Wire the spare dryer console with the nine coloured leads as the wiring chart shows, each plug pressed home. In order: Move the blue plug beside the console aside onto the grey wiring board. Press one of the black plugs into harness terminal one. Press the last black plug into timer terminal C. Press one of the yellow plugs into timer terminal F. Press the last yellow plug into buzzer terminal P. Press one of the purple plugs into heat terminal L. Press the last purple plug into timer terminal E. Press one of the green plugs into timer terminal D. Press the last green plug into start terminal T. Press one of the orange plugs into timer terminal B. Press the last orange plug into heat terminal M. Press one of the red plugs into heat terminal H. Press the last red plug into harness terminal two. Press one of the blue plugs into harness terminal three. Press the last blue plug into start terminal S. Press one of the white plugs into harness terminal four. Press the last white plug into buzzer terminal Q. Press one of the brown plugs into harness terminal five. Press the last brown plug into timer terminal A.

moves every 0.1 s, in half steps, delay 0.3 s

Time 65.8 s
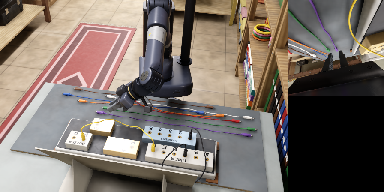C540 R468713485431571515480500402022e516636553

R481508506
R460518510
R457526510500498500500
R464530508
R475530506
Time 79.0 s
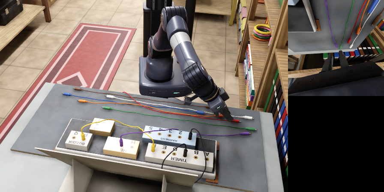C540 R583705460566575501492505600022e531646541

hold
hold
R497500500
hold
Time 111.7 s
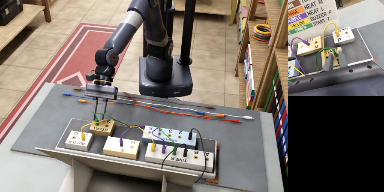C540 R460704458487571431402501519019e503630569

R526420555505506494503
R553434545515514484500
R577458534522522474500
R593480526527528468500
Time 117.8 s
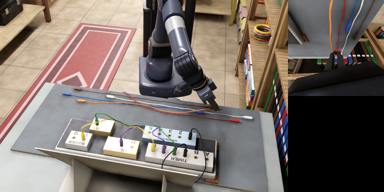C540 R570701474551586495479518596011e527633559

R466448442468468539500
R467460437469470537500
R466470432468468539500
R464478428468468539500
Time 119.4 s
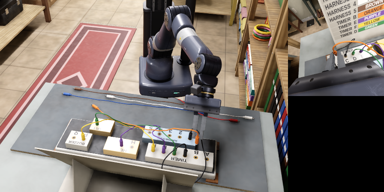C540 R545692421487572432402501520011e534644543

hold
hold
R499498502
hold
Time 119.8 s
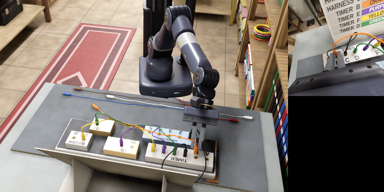C540 R545699421486571431402500519011e534644543

hold
hold
hold
hold
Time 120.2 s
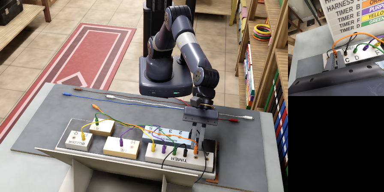C540 R545699421487571431402500519011e534644543

R498498503
hold
hold
hold
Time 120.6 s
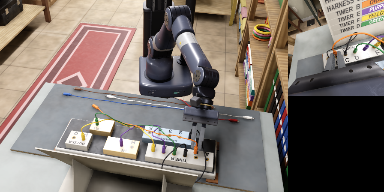C540 R545699421487571431402500519011e534644543

hold
hold
hold
hold
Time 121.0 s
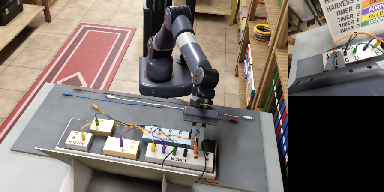C540 R545699421487571431402500519011e534644543

hold
hold
hold
hold
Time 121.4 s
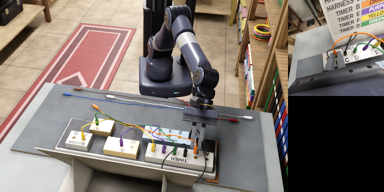C540 R545699421487571431402500519011e534644543

hold
hold
hold
hold
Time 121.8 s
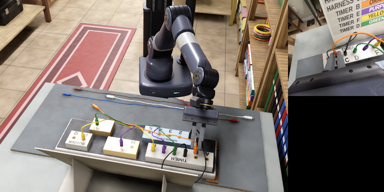C540 R545699421487571431402500519011e534644543

hold
hold
hold
hold
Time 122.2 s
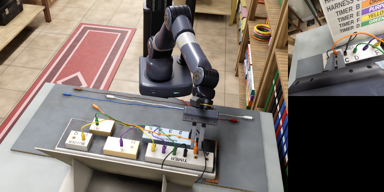C540 R545699421487571431402500519011e534644543

hold
hold
hold
hold
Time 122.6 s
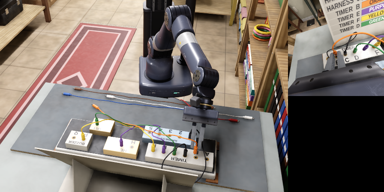C540 R545699421487571431402500519011e534644543

hold
hold
hold
hold
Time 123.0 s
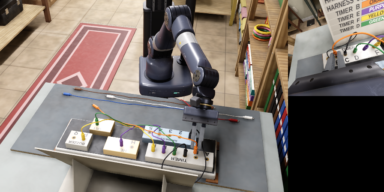C540 R545699421487571431402500519011e534644543

hold
hold
hold
R504506501
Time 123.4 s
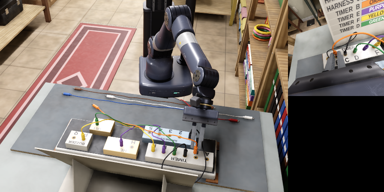C540 R545699421487571431402500519011e534644543

R509516502
R506520502
R500518503
R499520502
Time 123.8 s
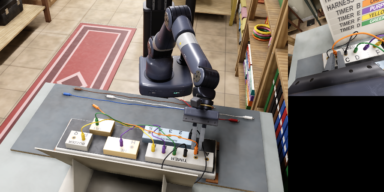C540 R546701421487571431402500519011e535645543

R499522502
R499526502
R499528502
R499528502
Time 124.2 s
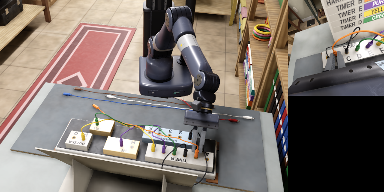C540 R546704421486570430402500519011e535645543

R499518502
R499510502
R499502502
R499498502
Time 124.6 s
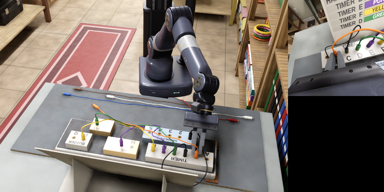C540 R546705421486569429402500519011e535645543

R499494502
R499492502
hold
R499492502498500499500
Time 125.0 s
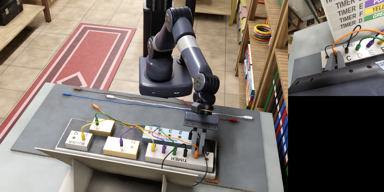C540 R546705421486571431402500519011e535645542

hold
hold
hold
hold
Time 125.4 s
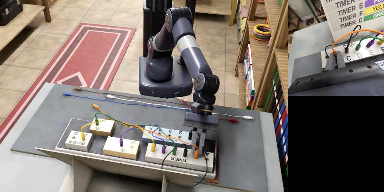C540 R546705421487572431402500519011e535645542

R500492503497500500510
R500492503497500500508
hold
hold
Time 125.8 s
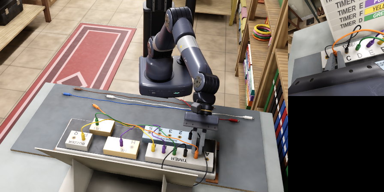C540 R546705421487571431402500519013e535645542

R499500504
R501482518
R503460535
R506432552
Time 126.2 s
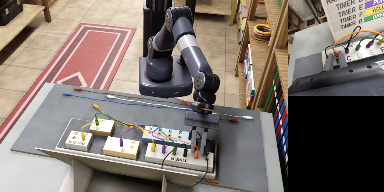C540 R547704422487571431402500519019e535645543

R503416560504498501503
R475426563518492506500
R441450565533484510500
R415472563542478514500
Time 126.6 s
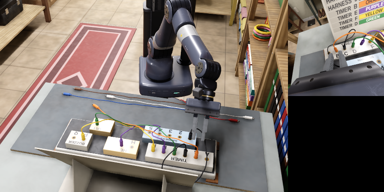C540 R548691432487571431402500518022e534637553

R400488562546476515500
R396496562551474516500
R396496562551474516500
R393500562551474516500
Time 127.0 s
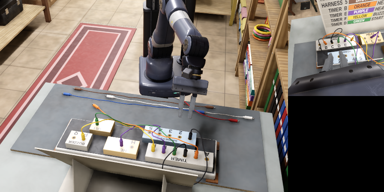C540 R531684445488587452401487501022e527633557

R393500562550474517500
R390502562551474519500
R390502562551474519500
R390504562552474517500
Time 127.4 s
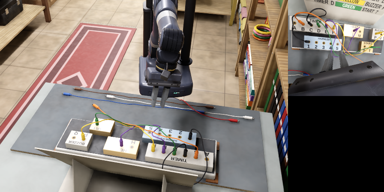C540 R508683458483597483406479475022e520636552

R393506562550476517500
R394518560550476517500
R400534560550474517500
R413560555545476517500
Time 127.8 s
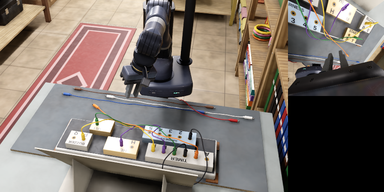C540 R485684471470594514416481449022e513641546

R434580548539480515500
R450590540533482513500
R459592534530484510500
R473570525521490508500
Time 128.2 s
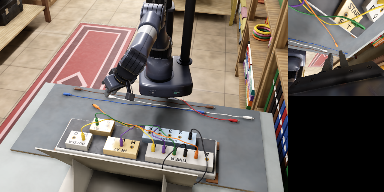C540 R467696483455582537428492431022e509644544

R482548517514492505500
R492522511506496502500
R496504505
R499498502500500500500
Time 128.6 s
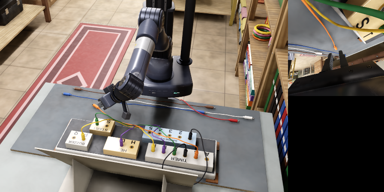C540 R460712488447571546435500424022e508646541

hold
hold
hold
hold
R502498501
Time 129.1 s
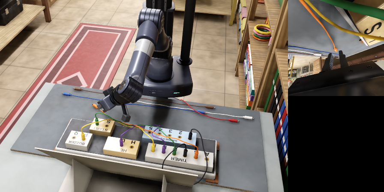C540 R460713489446571546435500424022e507647541

hold
R502500501
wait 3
R492504511
R482512521
R475518526
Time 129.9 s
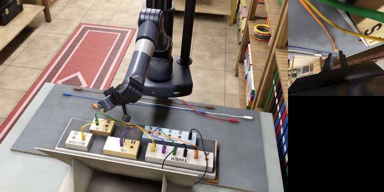C540 R460713488446571546435500424022e508647541

R475522526
R480522523
R485522516
R490520510
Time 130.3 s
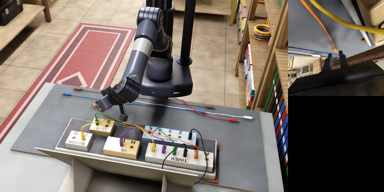C540 R456716493446571546435500424022e506645543

R494516508
R496508505
R498504503
R498504503500502500478
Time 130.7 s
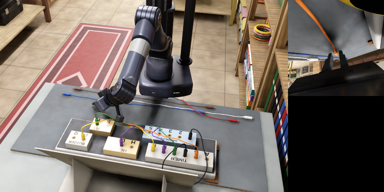C540 R453721496446571546435500424022e504645543

hold
R498504503501500498500
R499504504
hold
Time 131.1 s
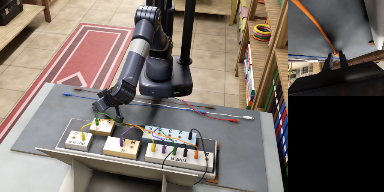C540 R453721496446571546435500424018e504645543

hold
R507482498
R513458490497502498500
R518436479482510494500
R521428473470516490500
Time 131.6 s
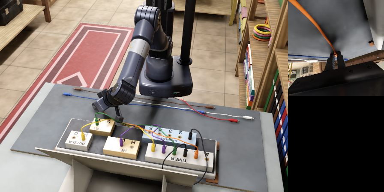C540 R453721496446571546435500424011e504645543

R520424467462520487500
R518424463456524485500
R519424462452526484500
R519428459452526484500
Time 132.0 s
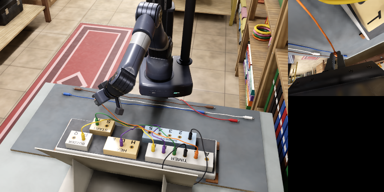C540 R457707490454580538429492430011e505641548

R519434452452526484500
R519448444454524485500
R521464436454524485500
R522476428452524484500
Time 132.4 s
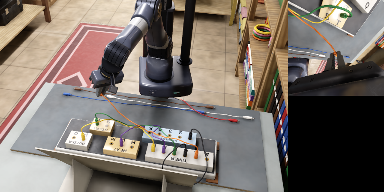C540 R461691481471595514415481451011e504638553

R522484424452524484500
R523488420452524484500
R523490417452524484500
R522488418452524484500
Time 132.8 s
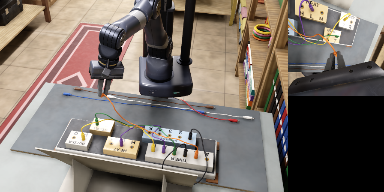C540 R466683466482597484405479476011e504637554

R522488418452526484500
R519492422454524485500
R515514436460520487500
R511540456467516490500
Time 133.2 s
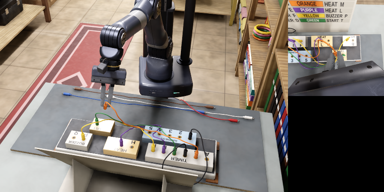C540 R471681448488588454401487501011e505637555

R505564476481510496500
R502574494491504498500
R500566503494502498500
R499548504
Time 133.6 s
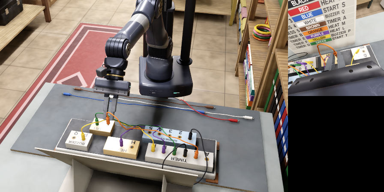C540 R474686435487573433402499517011e506636554

R500526503
hold
hold
hold
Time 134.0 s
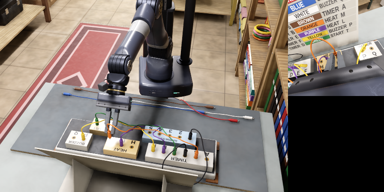C540 R474698434487571431402501519011e506637554

hold
R499498502
R502504501
R504514501
R506518499499500502500
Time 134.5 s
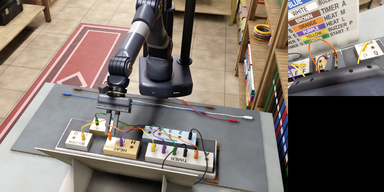C540 R474699434487571431402500519011e506637554

R503518500
R500518503
R500520503
R500524503
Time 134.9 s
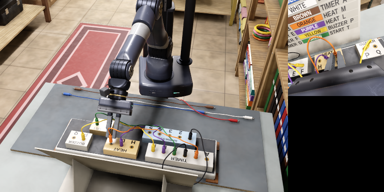C540 R475702434487571431402500519011e506638553

R500528503
R500528503
R500522503
R500516503
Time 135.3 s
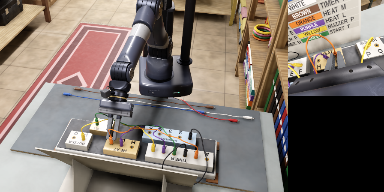C540 R475705434486569429402500519011e506638553

R500508503
R500502503
R500496503504500498500
R500494503
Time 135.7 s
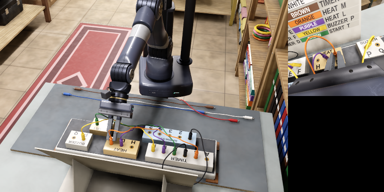C540 R475705434486569429402500519011e506638553

hold
hold
R500494503500500500510
R500494503500500500508
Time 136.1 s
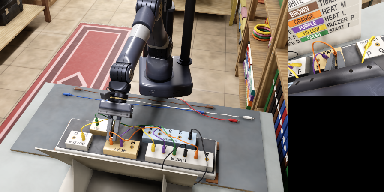C540 R475705434487571431402500519011e506638552

hold
hold
R502488511
R504470528
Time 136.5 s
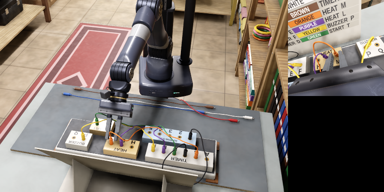C540 R475704434487571431402500519019e506638552

R507446543
R512422554
R530418560506508492503
R555438559513518480500
